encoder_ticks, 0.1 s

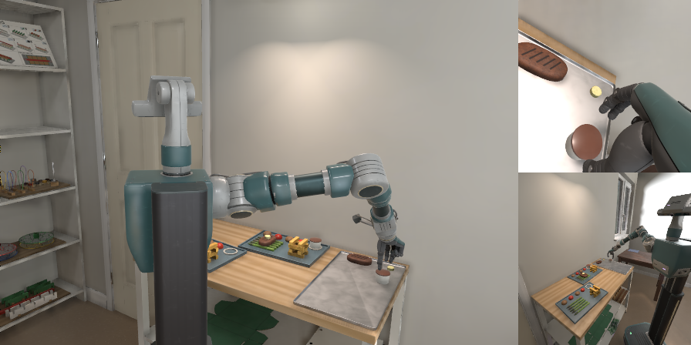R joints 54 115 -99 83 88 -15 36, 214 -745 81, 3 1 -100, 58 -81 1, 64, tips 15 7 124, 24 86 126, 6 86 126, -9 41 66, -21 39 60. Torso joints 751. Base. Camera -922 28 691, 95 -24 -22, -24 -97 3
2658,3354,917,2996,3052,1877,2463,64,15,7,124,24,86,126,6,86,126,-9,41,66,-21,39,60,751,0,0,2048

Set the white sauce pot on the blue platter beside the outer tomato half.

2658,3344,906,2985,3050,1888,2466,64,15,8,124,24,86,126,6,85,126,-9,41,66,-21,39,60,751,0,0,2048
